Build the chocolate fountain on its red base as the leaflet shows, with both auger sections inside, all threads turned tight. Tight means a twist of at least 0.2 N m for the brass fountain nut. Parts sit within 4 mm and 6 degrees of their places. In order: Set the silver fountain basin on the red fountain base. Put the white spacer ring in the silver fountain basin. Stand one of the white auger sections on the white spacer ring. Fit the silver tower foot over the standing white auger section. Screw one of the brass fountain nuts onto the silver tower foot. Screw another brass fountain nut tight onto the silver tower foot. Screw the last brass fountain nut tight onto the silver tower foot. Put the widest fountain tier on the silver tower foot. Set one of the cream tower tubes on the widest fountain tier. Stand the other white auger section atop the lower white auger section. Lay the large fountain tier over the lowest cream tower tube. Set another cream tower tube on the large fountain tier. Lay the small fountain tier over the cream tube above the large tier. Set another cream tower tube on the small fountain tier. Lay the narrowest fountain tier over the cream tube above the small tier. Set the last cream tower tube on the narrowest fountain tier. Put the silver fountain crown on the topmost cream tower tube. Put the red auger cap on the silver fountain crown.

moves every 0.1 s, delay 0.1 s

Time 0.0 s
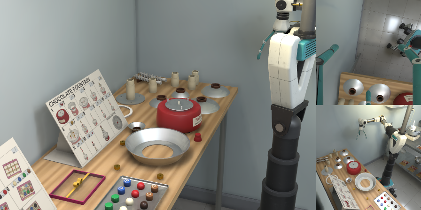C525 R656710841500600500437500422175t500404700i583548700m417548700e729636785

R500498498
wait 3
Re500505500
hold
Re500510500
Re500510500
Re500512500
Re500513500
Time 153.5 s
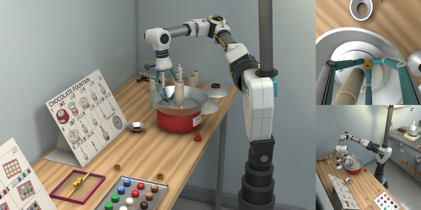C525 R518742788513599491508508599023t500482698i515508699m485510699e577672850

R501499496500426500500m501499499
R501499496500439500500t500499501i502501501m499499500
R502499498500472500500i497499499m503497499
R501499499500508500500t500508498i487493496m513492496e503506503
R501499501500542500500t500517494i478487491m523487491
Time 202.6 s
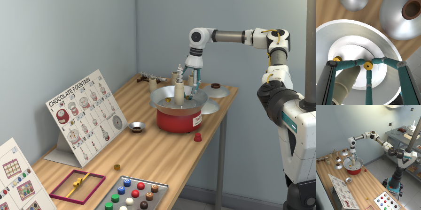C525 R542741793487598485598510481023t500483698i515507699m484512699e637668773

R500499499500472500500t500501500i496499499m504496499e483511505
R502498499500508500500t500508497i486494495m514491495
R504498498500542500500t500500501i500501500m503499499
R505497497500564500500i502502501m502499500
R505498496500576500500t500498502i502503502e530480488
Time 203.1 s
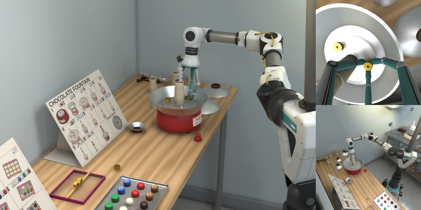C525 R542741793491598482599510503022t500484699i514507698m484511699e635669774

R504498495500578501500t500499500m502497500e527477487
R503499495500567501500m503497500
R502498496500552501500i499499500
R501499497499532501500
Ri499499499
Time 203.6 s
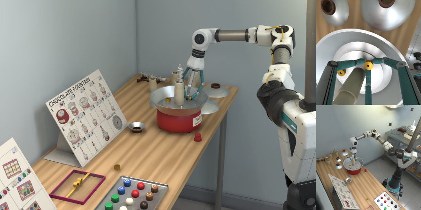C525 R542741792480598495569510429023t500482700i516509700m485509700e643661769

Rm502498499
hold
R501498499500501500500i498500499
hold
Ri497500500
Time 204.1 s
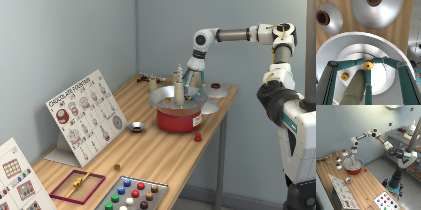C525 R542741792479598498558510419023t500482700i516508699m485509700e643660769

R501498500500499500500t500498500i500502500m499499499
R500499500500491500500t500497500m498500499
R500499501500479500500i501503499m498500499
R500499502501459500500i501501500
R499499502501440500500m499501500e480528514
R498499502501427500500
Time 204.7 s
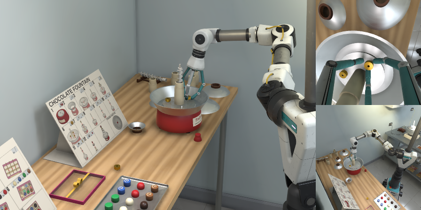C525 R542741793480598494571510431028t500479700i517511699m483509699e642662770

R497499502500422500500i501499500
R497498501500427500500
R498498500500439500500t500503500i498498500m502499501
R500498499500472500500t500504499i496498499m503499499e484511505
R502498498500508500500t500510497i488494496m511494496
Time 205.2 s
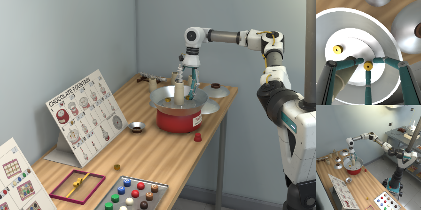C525 R542741793493598481598510516028t500480700i518510699m481510699e632671774

R504498498500542500500t500514494i482490492m519490492
R505498497500564500500t500510496i487493495m516491494
R505498496500575500500t500505499i493498498m510493497e530481489
R504498495500579501500t500505499i491499498m510490496e526477487
R503498495500574501500i489499497m510489496e519476487
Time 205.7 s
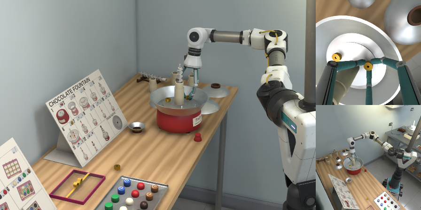C525 R542742793486598486596510474019t500486698i513505698m485511698e638667773

R502498495499561501500t500504499i492499498m507492497
R500498497499528501500t500501499i497500499m502497499
R500498499499492500500t500499500i501500500m500501500
R499498501500458500500t500499500i501501500m499501500
R499499502500436500500t500499500m499501500
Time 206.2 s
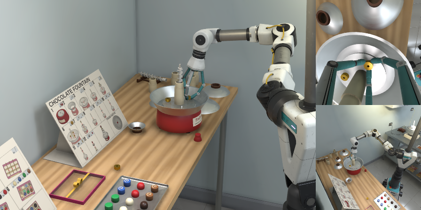C525 R542741792480598497561510422021t500484698i515506698m485511699e643660769

R498499502500425500500e472532517
R498499502500421500500
R497498501500426500500
R498498500500439500500t500499502i499502502m500498501
R500498499500472500500t500500501i497501500m502497499
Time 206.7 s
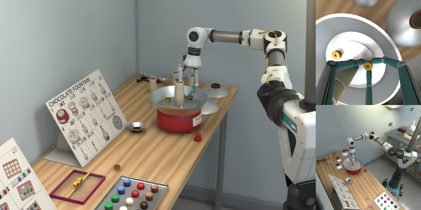C525 R542741793490598483599510500024t500483698i516506698m483512699e634670774

R502499499500508500500t500508498i488495496m512491496
R504498498500542500500t500516494i479489491m521487492e517495496
R505498497500564500500t500509497i488494496m513491496
R504498496500575501500t500507498i491495497m510492497
R503498495500579501500t500506498i492495497m509492497
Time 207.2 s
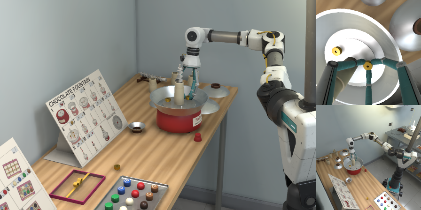C525 R542742793490598483599509494019t500485698i512507698m485510699e635669774

R502498495500574501500t500505499i493496498m508493497e518475487
R501498495500561501500t500503499i494497498m506494498
R500498497500528501500t500501499i498499499m502498499
R499498500500492500500t500500499i499500500m499500500
R499499502500458500500t500499500i500501500m498500500
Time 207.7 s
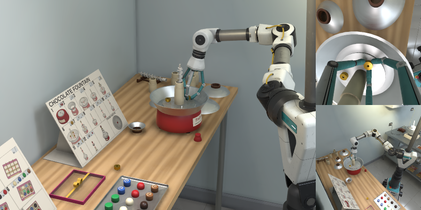C525 R542741792480598498559510420021t500484699i515507699m485511699e643660769

R499499503500437500500m498500500
R498499503500425500500e472532517
R497499502500421500500t500499500
R497499501500426500500
R498499500500439500500t500500501i500500501m499500501
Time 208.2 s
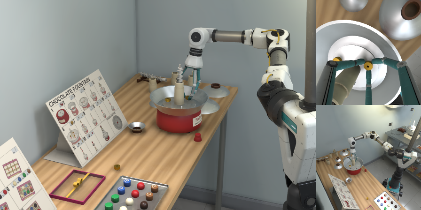C525 R542741793487598486598510480024t500483698i515508699m482511699e637668773

R500498499500472500500t500503500i495497499m505496499
R502498498500508500500t500510497i486492495m515490495e501502500
R504498497500542500500t500518493i477487490m524486490
R505498496500564500500t500497501i503503501m502498500
R505497496500575500500t500496502i504504502m501498501e528481489
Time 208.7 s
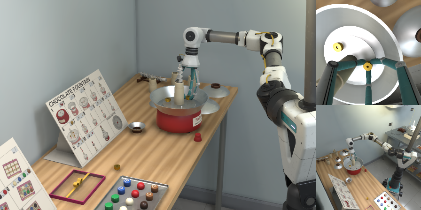C525 R542742793491598483599510503018t500486698i512505698m485511699e635669774

R504497495500578501500i504505502m500497501e525477488
R502498495499567501500i502504501m501496500
R501499496499552501500i500501500
R501499498499532501500t500501500i499499500m502497500
Ri499498499m502498499
